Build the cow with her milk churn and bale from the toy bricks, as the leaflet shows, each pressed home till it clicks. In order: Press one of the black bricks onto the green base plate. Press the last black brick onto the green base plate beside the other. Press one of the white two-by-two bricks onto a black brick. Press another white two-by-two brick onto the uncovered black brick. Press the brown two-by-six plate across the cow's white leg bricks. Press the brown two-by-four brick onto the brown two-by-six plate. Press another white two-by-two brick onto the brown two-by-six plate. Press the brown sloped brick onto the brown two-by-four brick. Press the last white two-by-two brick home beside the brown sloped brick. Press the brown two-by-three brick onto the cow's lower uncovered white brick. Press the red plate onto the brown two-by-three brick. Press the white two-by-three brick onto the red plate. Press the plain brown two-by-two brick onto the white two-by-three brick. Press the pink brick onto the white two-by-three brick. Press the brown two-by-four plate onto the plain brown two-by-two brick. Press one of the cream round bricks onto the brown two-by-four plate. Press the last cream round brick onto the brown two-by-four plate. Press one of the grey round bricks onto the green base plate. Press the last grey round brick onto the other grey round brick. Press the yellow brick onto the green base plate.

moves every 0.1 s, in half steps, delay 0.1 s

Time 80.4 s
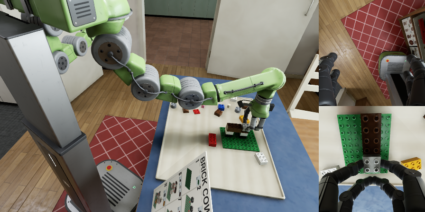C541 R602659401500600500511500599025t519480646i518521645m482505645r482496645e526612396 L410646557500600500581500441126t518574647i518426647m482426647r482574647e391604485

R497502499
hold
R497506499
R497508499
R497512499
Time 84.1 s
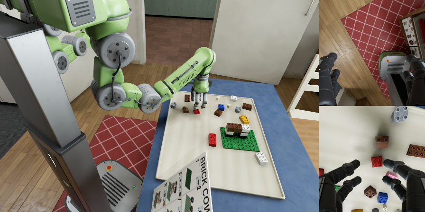C541 R546659443501600500493500600043t519471647i518530646m482529647r482470646e485626406 L410646557500600500581500441126t518574647i518426647m482426647r482574647e391604485

R465546526501496502500
R480538513
R492524503
R497512499
hold
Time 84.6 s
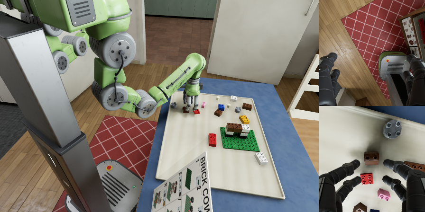C541 R540668448500600500491500600043t519471647i518530646m482529647r482470646e480633406 L410646557500600500581500441126t518574647i518426647m482426647r482574647e391604485

hold
R498516497t500502500i500497500m500498500r500502500
R496528498t500504499i500494499m500494499r500505499e496504498
R496530498t500512497i500483496m500482495r500517496e495502496
R499522498t500502500i500497500m500496499r500503500
R499514498t500497501i500504501m500505501r500496501
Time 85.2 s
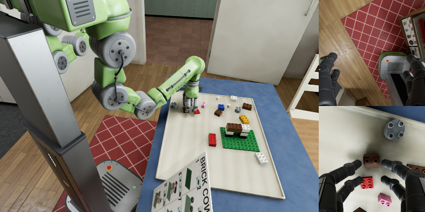C541 R539672448500600500491500600028t519477645i518521645m482519644r482480644e479635405 L410646557500600500581500441126t518574647i518426647m482426647r482574647e391604485

Rt500495501i500507502r500492502
hold
Ri500502501
Rt500502500i500497500m500498500r500502500
Rt500504500i500494499m500496500r500504500
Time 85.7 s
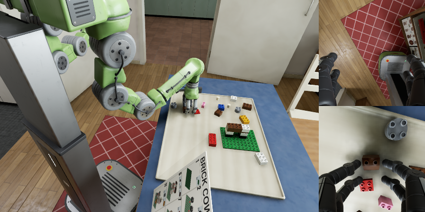C541 R539673448500600500491500600040t519472646i518528647m482527646r482473646e479635405 L410646557500600500581500441126t518574647i518426647m482426647r482574647e391604485

Rt500504500m500496500
Rt500504500i500495500m500496500r500504500
Rt500504500i500496500m500496500r500504500
Rt500499500i500501500m500496500r500504500
Rm500496500r500504500
